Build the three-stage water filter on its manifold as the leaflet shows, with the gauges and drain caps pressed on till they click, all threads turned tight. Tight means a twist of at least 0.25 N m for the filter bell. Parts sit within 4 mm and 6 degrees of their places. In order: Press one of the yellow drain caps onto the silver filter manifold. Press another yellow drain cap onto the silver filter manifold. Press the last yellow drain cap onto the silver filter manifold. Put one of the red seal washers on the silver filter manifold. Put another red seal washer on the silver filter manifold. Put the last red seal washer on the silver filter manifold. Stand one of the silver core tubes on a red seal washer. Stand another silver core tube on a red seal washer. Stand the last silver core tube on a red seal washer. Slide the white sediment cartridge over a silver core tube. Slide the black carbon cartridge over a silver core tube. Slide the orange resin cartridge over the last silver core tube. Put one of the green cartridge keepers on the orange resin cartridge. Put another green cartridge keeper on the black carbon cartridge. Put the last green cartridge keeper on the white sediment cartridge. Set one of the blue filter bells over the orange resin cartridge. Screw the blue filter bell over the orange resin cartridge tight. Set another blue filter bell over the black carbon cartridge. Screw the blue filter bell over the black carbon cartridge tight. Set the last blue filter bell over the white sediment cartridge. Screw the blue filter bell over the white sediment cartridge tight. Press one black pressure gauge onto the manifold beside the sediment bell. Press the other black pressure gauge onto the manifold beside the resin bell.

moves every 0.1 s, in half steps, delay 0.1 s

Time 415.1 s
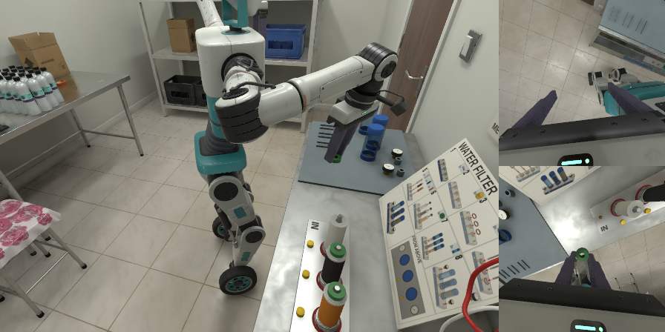C536 R555605397487598516421500439030e497553361 L510568579500600500521500402128e446516613

R487484396498516501500e458476506
R487484396498514499500e463458512
R487486396498512499500e473456513
R489492397498512499500e486462511
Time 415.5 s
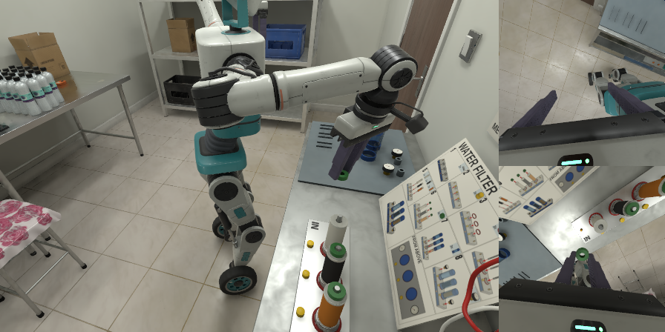C536 R553601374489598517414499448030e487547362 L510568579500600500521500402128e446516613

R492516416498508499500e493472508
R495550455498504499500
R498562485
R501550496
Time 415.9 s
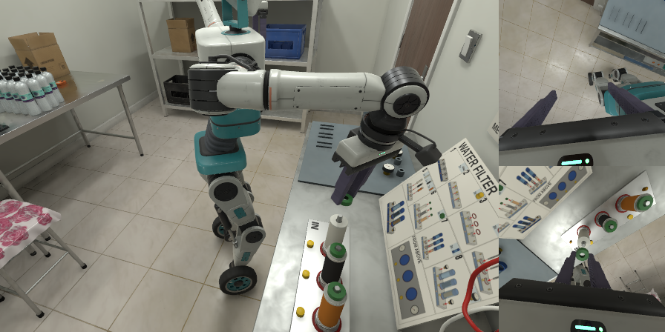C536 R551607360490598518412499453030e485541364 L510568579500600500521500402128e446517613

R500532500
hold
hold
hold
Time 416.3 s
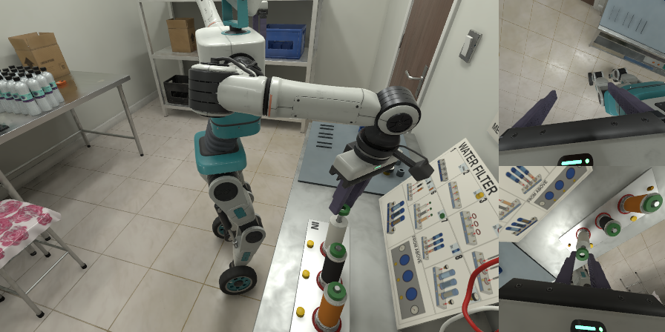C536 R551613360490598517412499453030e485542364 L511568579500600500521500402128e446517613

hold
R498512499
R496524501
R498528501
R500526500
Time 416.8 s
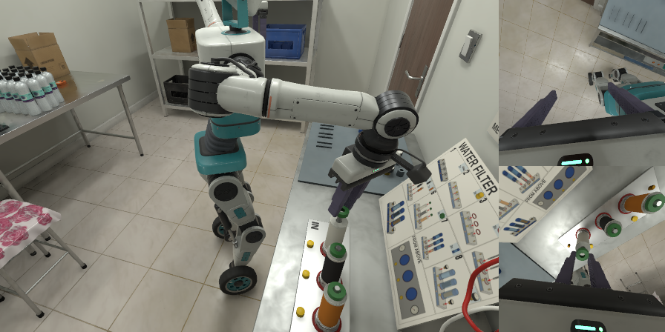C536 R551615360490598517412499453030e484542364 L510568579500600500521500402128e446517613

R500524500
R500520500
R500512500
hold
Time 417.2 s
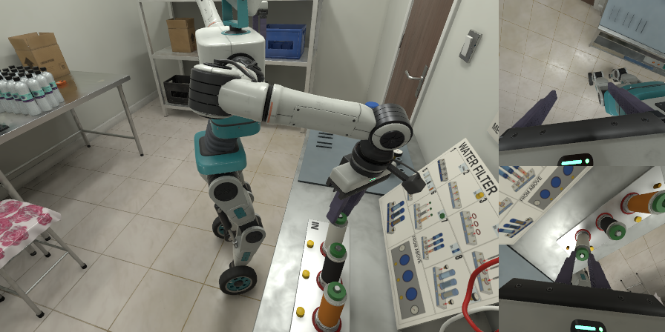C536 R551621360490598517412499453030e485542364 L510568579500600500521500402128e446517613

hold
R500502500500500500515
hold
hold
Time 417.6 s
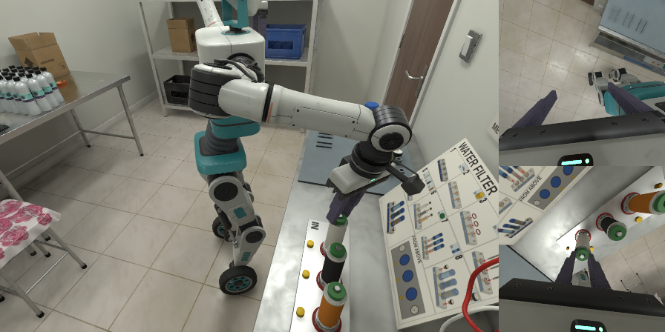C536 R551621360490598517412499453034e485542364 L510568579500600500521500402128e446517613

hold
R500490500
R502472501
R508456515
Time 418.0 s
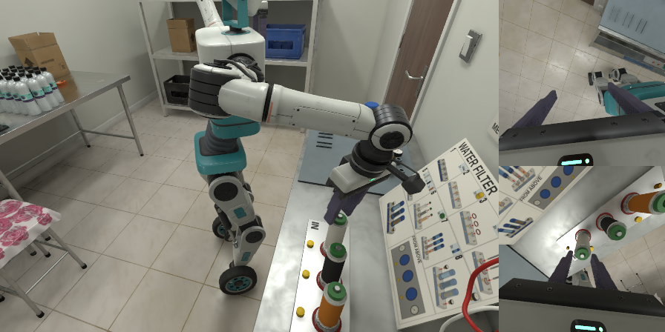C536 R551618360490598517412500453045e485542364 L511568579500600500521500402128e446517613

R518450543498498499500
R530458565496496499533e518508495
R539474580496494499500
R541488585498494499500
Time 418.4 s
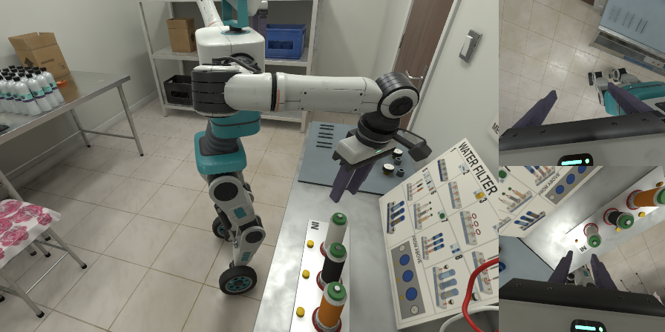C536 R557609373491599514413499450047e488543363 L510568579500600500521500402128e446516613

R540496589498492499500
R542502590497492497500
R542504590497492497500
R543504588497492497500
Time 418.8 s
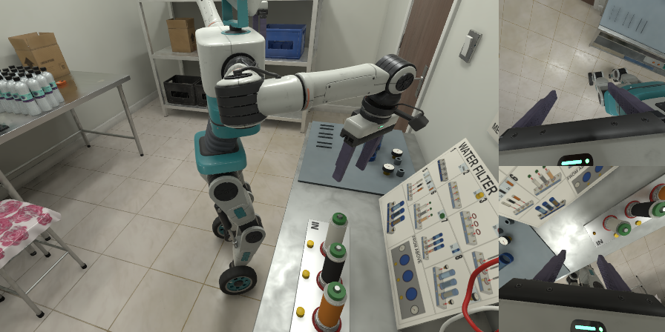C536 R566609392491599511416498445078e501549361 L510568579500600500521500402128e446516613

R543506588497494497500
R539506585499494498500
R534504575499494498500
R528502559499496498500
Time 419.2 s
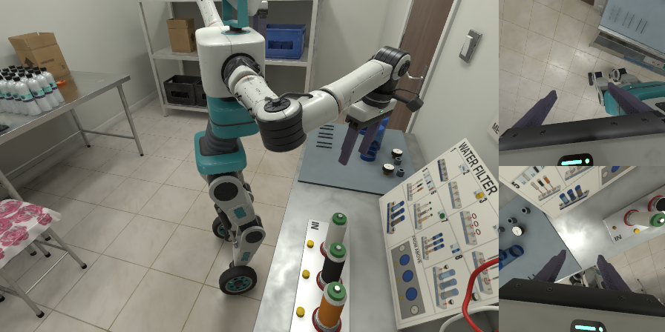C536 R574610410492599508419498442078e519563364 L511568579500600500521500402128e446516613

R521502542
R512502524
R503502509
hold
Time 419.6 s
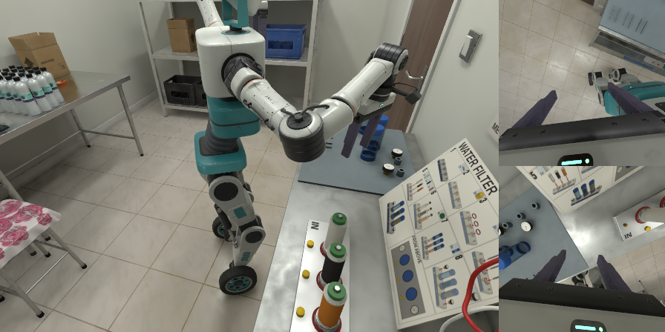C536 R577611416493599508419499441078e526568367 L511568579500600500521500402128e446516613

R500500500
hold
B500500504
B500500515
B500500530
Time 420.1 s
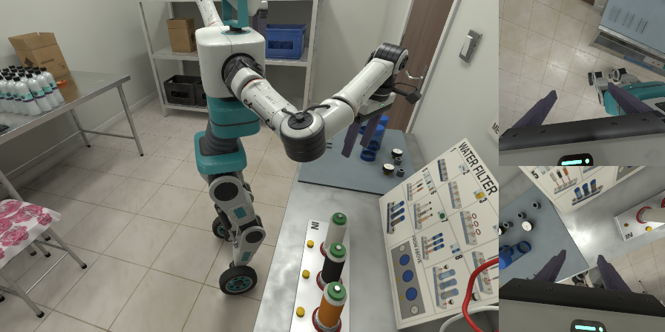C536 R578611418493599508420499440078e529568368 L509568579500600500523500403128e443516613

R501500502500498500500 L499500502 B500500544
L498500501 B500500556
B500500565
R499498502 B500500569
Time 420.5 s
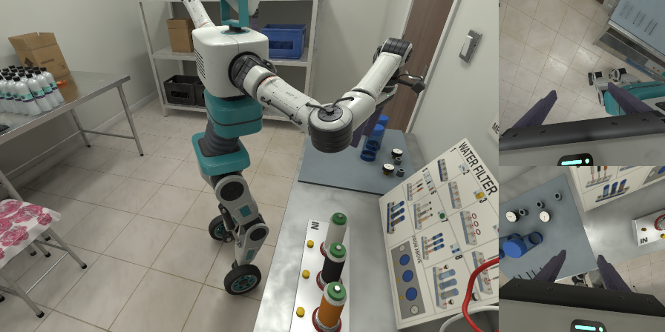C536 R590611437492599506432499427078e549568379 L494568584500600500538500408128e424517607

B500500570
R500500500 B500500567
B500500559
L500500500 B500500549
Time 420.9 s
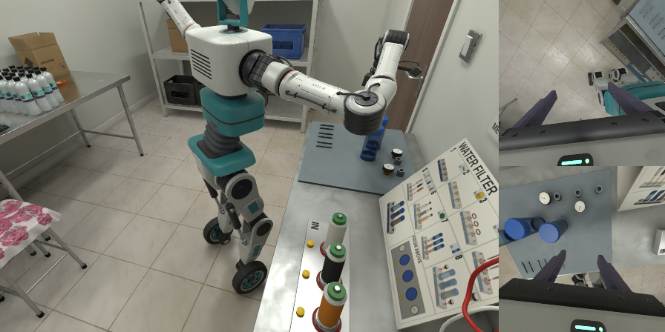C536 R598611460491599505446499416078e566569393 L478568587500600500554500416128e407517598

B500500536
R501500498 B500500521
hold
R501500498 L502500499
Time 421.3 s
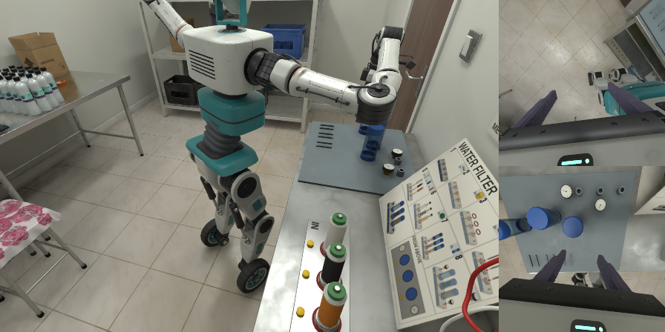C536 R601611472490599504455499411078e577569404 L469568587500600500562500422128e395517590

R501500498
hold
hold
R511500514
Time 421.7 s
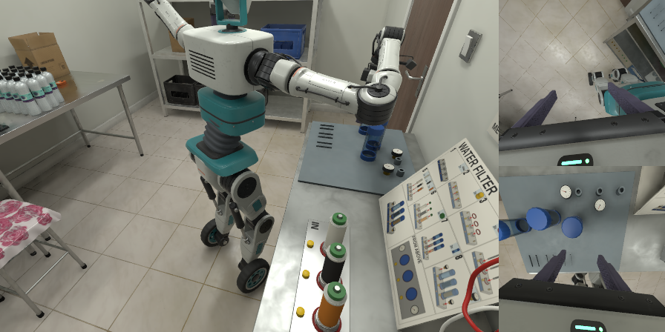C536 R601611471490599504454499411078e577568404 L469568587500600500562500421128e396516590

R522500530
R537500557499498498500e544522563
R549502579497494495500e553508583
R555500589497492495500e550496590
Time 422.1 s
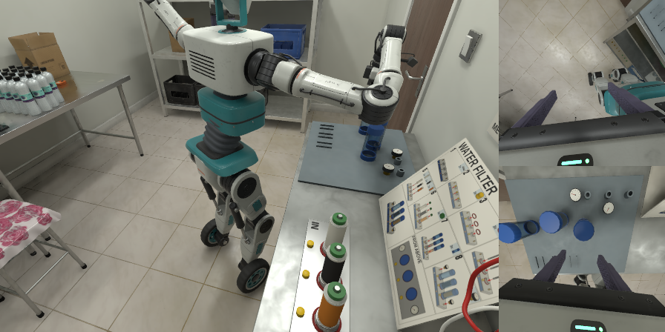C536 R607611480491600503455499411078e583572412 L469568587500600500562500421128e396517590

R556500592497492495500e543482588
R556502592498492493500e536468588
R555504594498492491500e529462586
R558506592500492492500e522460586
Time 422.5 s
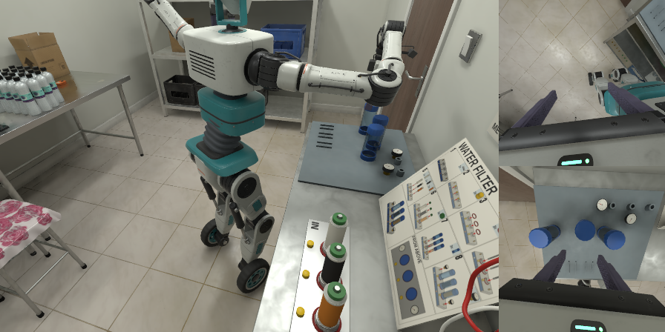C536 R619611500494600500461498408078e593568432 L469568587500600500562500421128e396517589

R557508590500492494500
R553512583500494494500
R543518571500496494500
R529524548
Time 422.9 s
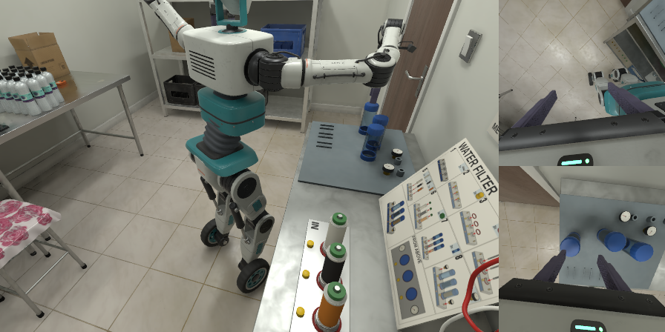C536 R630613519498600499466498406078e596563453 L469568587500600500562500421128e396517589

R515528525501498496500
R508520509
hold
hold
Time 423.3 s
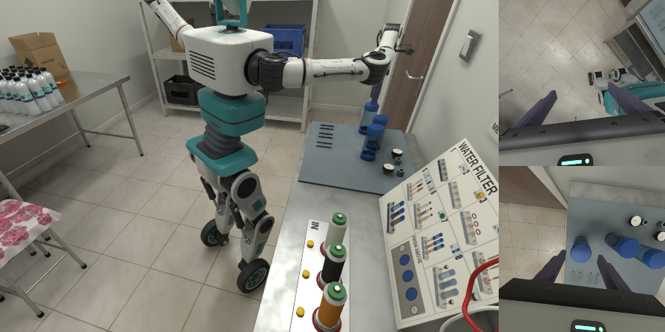C536 R633617524499600499467499406078e596564461 L469568587500600500562500421128e396517589

hold
R500516500
R501532502
R501540502
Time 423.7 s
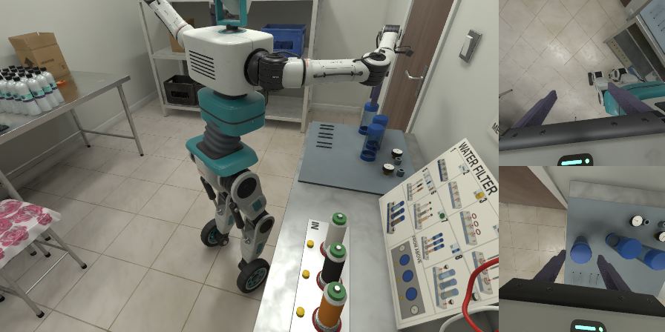C536 R633619524499600499467499406078e596564461 L469568587500600500562500421128e396517590

R500542500
R500536500
R498526499
R500512500
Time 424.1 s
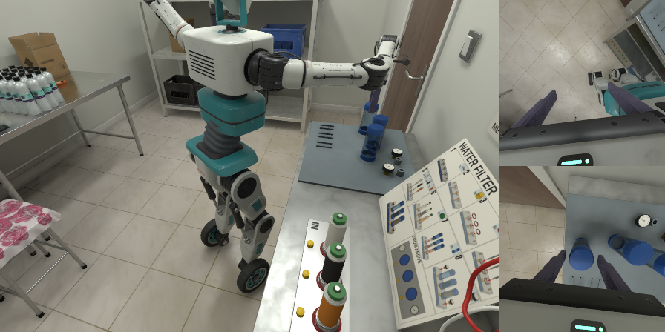C536 R633628524499600499467499406078e596569460 L469568587500600500562500421128e396517590

R500504500
hold
R500500500500500500460
R500500500500500500460
R500500500500500500460
hold
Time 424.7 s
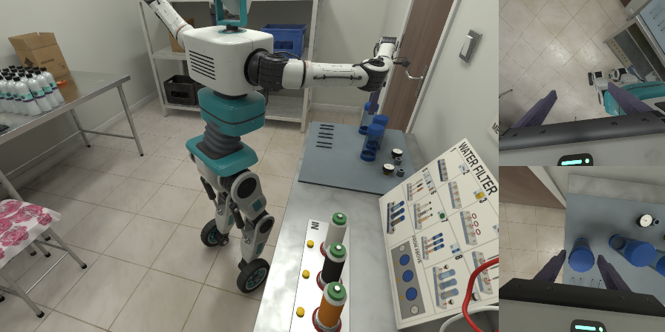C536 R633629524500600499467499406078e596569460 L469568587500600500562500421128e396517590

hold
R500500500500500500460
R498496499500500500490
R495484496500500500490
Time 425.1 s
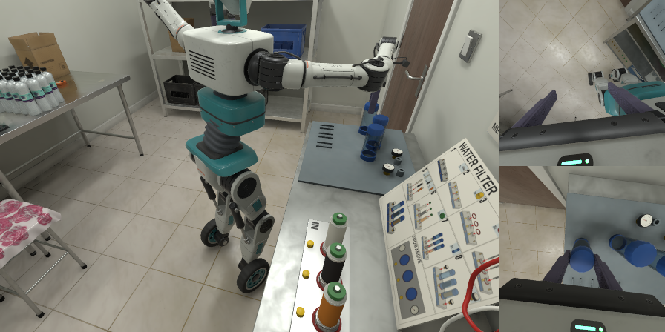C536 R633629524500600499467499406057e596569460 L469568587500600500562500421128e396517590

R490468491500498500490
R469460472500494500500
R447458453499488502500
R437460439501482502500
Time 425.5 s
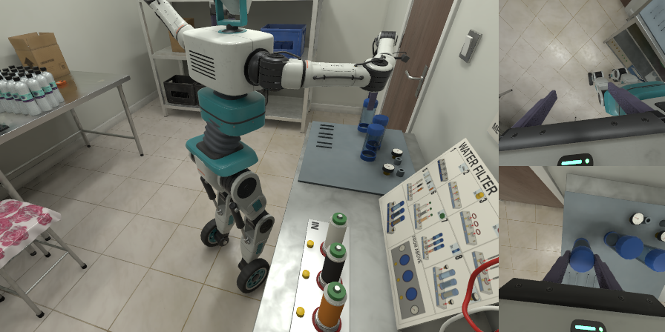C536 R628622520500600499470499405057e596567456 L469568587500600500562500421128e396517590

R433462432501476502500
R433464426499472502500
R435466424499470502500
R440466421499468504500
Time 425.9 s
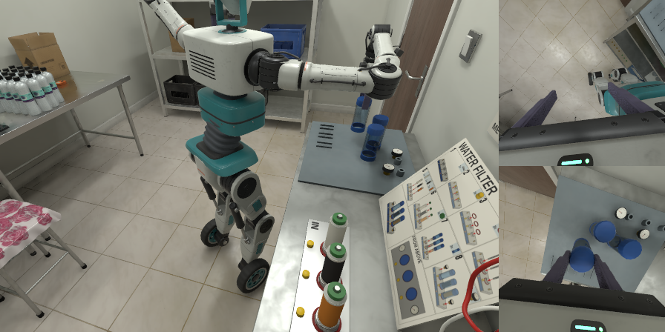C536 R614614505500600500488500401057e594566437 L469568587500600500562500421128e396517590

R443466418499466504500
R448466416499466502500
R454468415499464502500
R459468415498464501500
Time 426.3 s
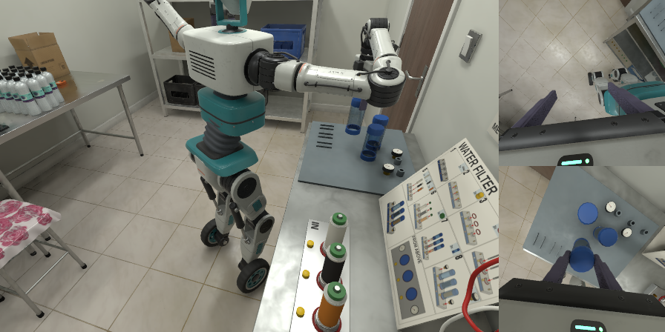C536 R601606484500600500517500401057e585563415 L469568587500600500562500421128e396517590

R465470416499464502500
R469470416499464502500
R474470413499464502500
R480470413499464502500
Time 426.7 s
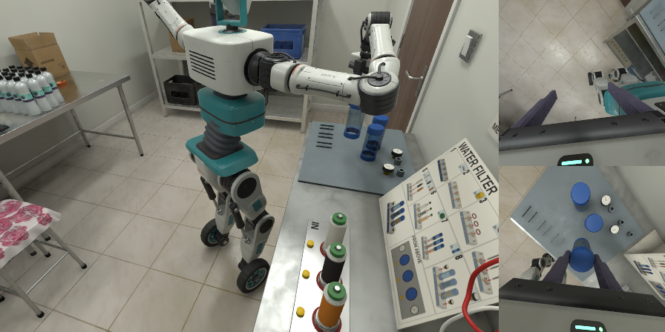C536 R594599466500600500543500410057e573561400 L469568587500600500562500421128e396517590

R485470412499464502500
R490470409500464500500
R493470406498464499500e424482452
R498470403498464499500e420474455
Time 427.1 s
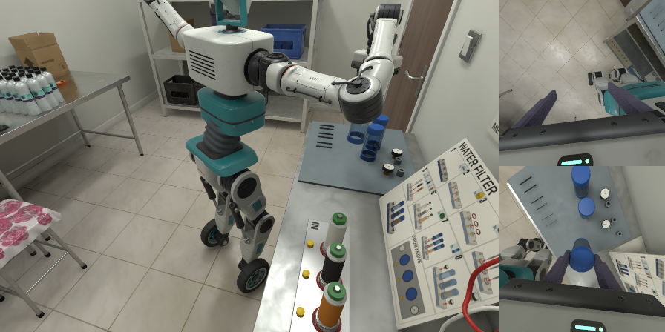C536 R592594448499600500563501423057e562560390 L469568587500600500562500421128e396517590

R503470401499466502500e423470464
R509470400500468500500e427472472
R513470402498468499500e437468481
R517472403498470499500e445466488
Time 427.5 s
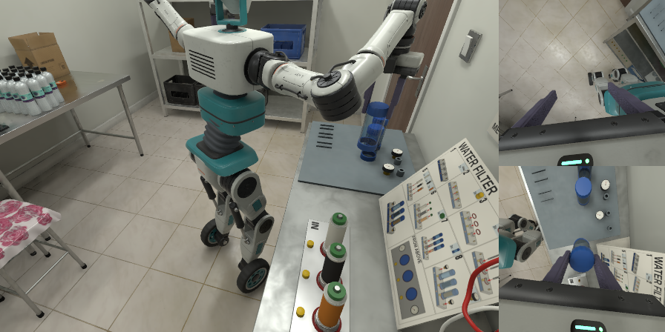C536 R593587427499600500581501441057e545553382 L469568587500600500562500421128e396516590

R520472406498472499500e454458494
R524474413498476499500e462450501
R523480423498482499500e473452507
R519484445498490499500e483462507
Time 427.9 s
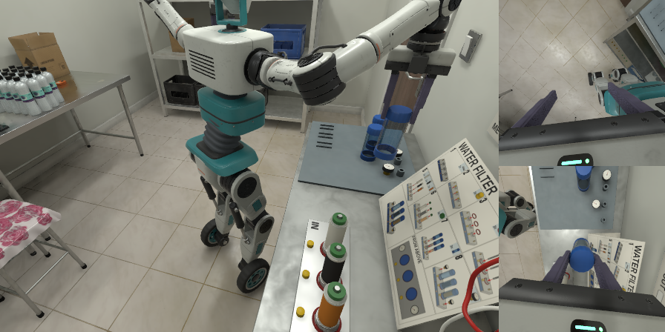C536 R597582407498600500591501458057e535544381 L469568587500600500562500421128e396516590

R515490465e489468507
R508494481e493482504
Re496494501
hold
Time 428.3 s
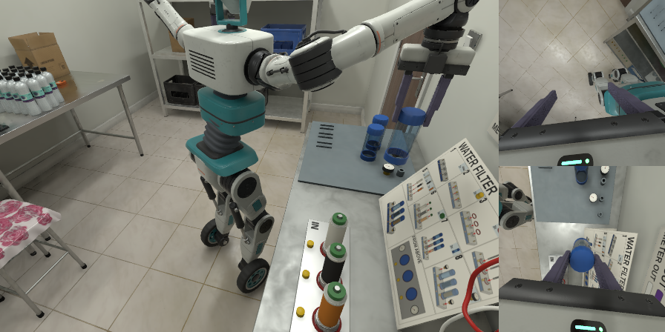C536 R600580400499600499592501460057e532537382 L469568587500600500562500421128e396516590

hold
B500500499
B500500490
B500500474
B500500457
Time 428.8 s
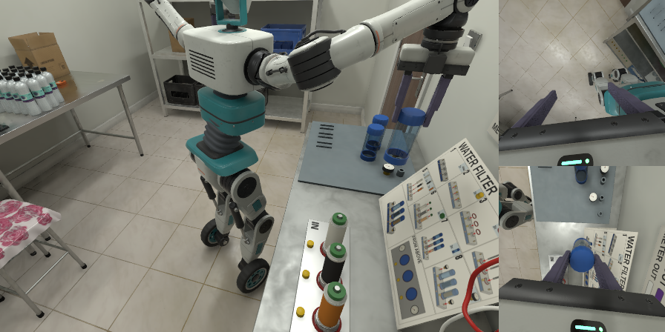C536 R598580397499600499591501458057e528537380 L471568587500600500560500420128e399516592

R499500498 L502500499 B500500444
B500500438
B500500439
B500500446
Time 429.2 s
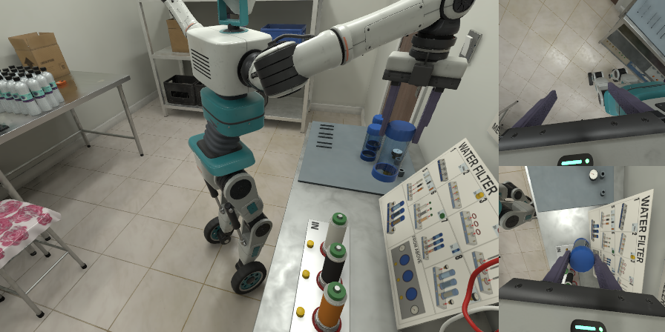C536 R579580377499600499583501444057e506537372 L487568586500600500546500411128e418516604

B500500458
B500500475
L499500502
R503500503 L498500501
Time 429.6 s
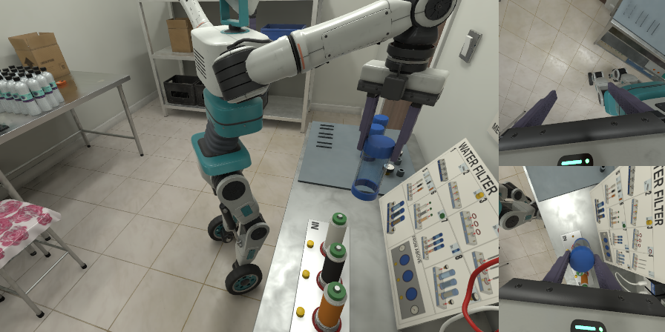C536 R566580366499600500576501435057e496537369 L497568583500600500536500407128e428516608

hold
hold
L500500500
R498498499
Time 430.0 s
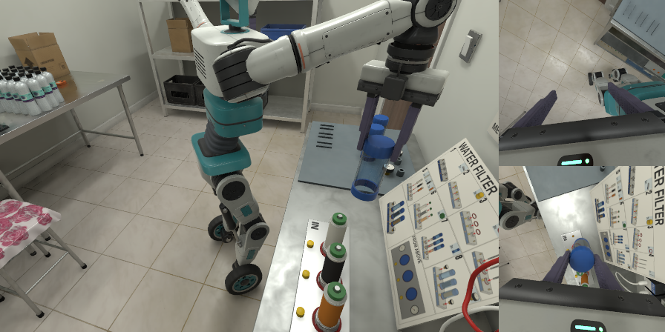C536 R567580366498600499576501435057e497537369 L497568584500600500536500407128e427516608

hold
hold
hold
R490502484500494500500e488490505
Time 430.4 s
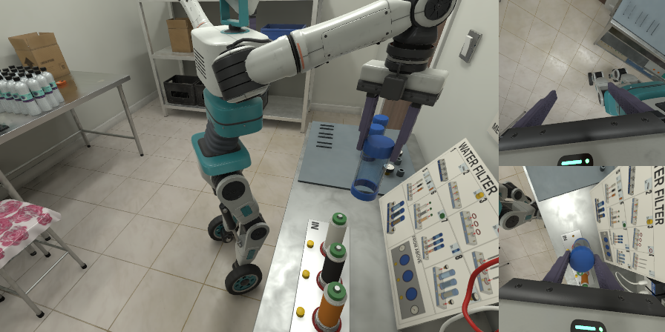C536 R566580366499600499576501435057e496537369 L497568584500600500536500407128e427516608

R477504464500488500500e471478512
R467502444500480500500e466470517
R462500430500472500500e471482512
R462498426500466500500
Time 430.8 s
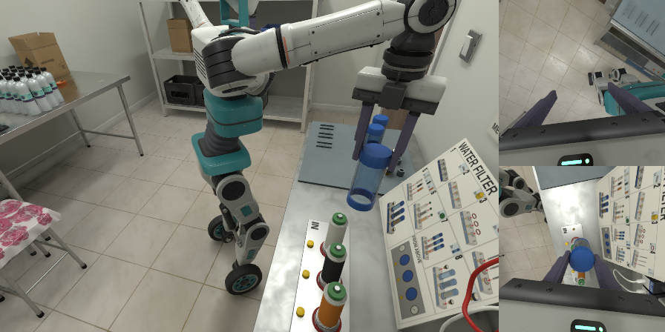C536 R561580357498600500583501445057e492533371 L497568584500600500536500407128e427516608

R461498428500466500500e484500504
R462498430498466501500e489488507
R464498433498464501500e494492505
R464498433500464500500
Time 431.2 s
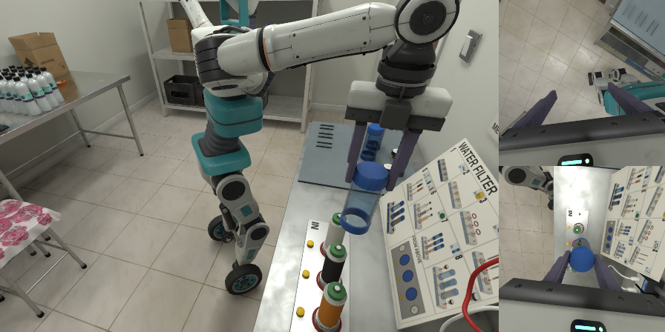C536 R553580341499600500595501468057e488532372 L497568584500600500536500407128e427516608

R464500431500466500500
R463504428498466501500
R461506428498466501500e513494500
R462510430499470502500e519494499
